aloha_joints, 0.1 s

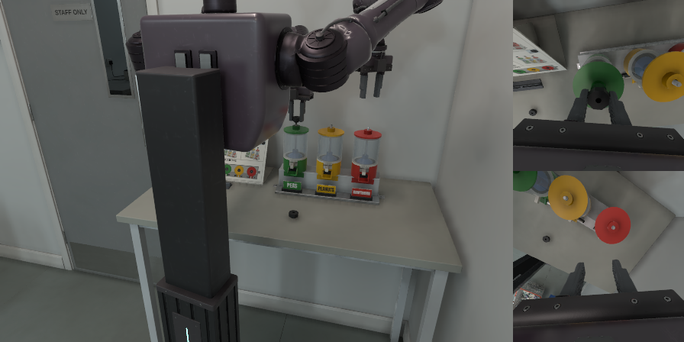R joints 125 34 -123 80 -83 31 84, 560 -252 1260, 0 1 -100, 71 -70 -1, 43. L joints 106 1 -115 62 -75 25 150, 573 4 1151, 1 0 -100, -3 -100 0, 31. Torso joints 913. Base. Camera -650 -433 1491, 82 41 -39, 44 -90 -2
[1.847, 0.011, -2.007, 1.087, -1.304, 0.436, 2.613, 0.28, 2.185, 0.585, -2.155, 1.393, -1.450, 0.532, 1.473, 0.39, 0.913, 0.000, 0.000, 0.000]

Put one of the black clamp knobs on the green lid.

[1.842, 0.012, -2.006, 1.090, -1.301, 0.431, 2.616, 0.00, 2.185, 0.585, -2.155, 1.394, -1.450, 0.532, 1.474, 0.39, 0.913, 0.000, 0.000, 0.000]
